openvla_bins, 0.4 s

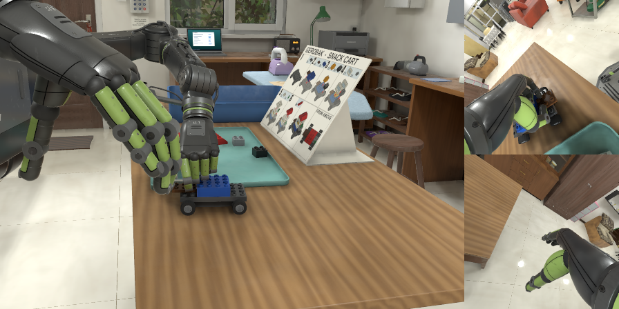R -114 12 388, -1 95 31, 100 2 -4, 96, tips 15 -12 123, 21 106 124, 4 106 125, -13 107 122, -28 104 102. L -83 68 899, -1 96 29, -5 -29 95, 8, tips 18 -31 106, 18 -63 107, 6 -45 63, -10 -43 56, -22 -41 51. Base. Camera 1180, 2 -95 -31

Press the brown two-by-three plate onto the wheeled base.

127 128 128 128 128 128 255 128 128 128 128 128 128 128 128 128 128 128 128 128 128 128 128 134 130 128 128 128 22 128 128 128 128 128 128 128 128 132 129 128 132 128 129 132 128 128 128
